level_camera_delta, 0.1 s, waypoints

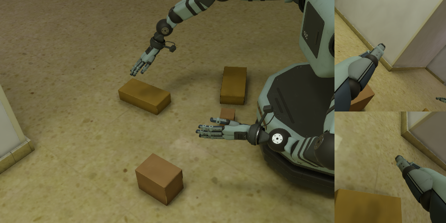R -144 966 1365, 10 99 4, -95 11 -31, 25, tips 46 87 62, 22 120 81, 4 129 85, -15 122 82. L 101 840 911, -40 8 91, 91 -3 40, 25, tips 47 -87 62, 22 -120 81, 4 -129 85, -15 -122 82. Camera 1176, -5 66 75, 100 8 0

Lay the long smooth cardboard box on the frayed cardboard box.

R500544500500500500501t500500500i500500500m500500500r500500500 L501544500500500500499i500500500m499501500r500500500
